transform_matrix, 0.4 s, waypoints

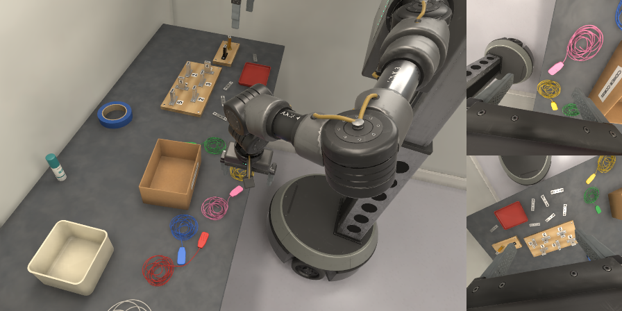R 510 89 331, 0 0 -100, 0 100 0, 110. L 330 473 96, 0 -19 -98, 99 12 -3, 110. Camera 212 991 790, 20 -62 -76, -93 -37 6
right matrix: -1.000 0.000 -0.001 0.510 0.000 1.000 -0.002 0.089 0.001 -0.002 -1.000 0.331; gripper: 0.110
left matrix: -0.125 0.992 -0.003 0.330 0.974 0.122 -0.190 0.473 -0.188 -0.027 -0.982 0.096; gripper: 0.110

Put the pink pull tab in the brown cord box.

right matrix: -1.000 0.001 0.000 0.510 0.001 1.000 -0.001 0.089 0.000 -0.001 -1.000 0.332
left matrix: 0.228 0.974 -0.011 0.345 0.970 -0.228 -0.081 0.464 -0.082 0.008 -0.997 0.088
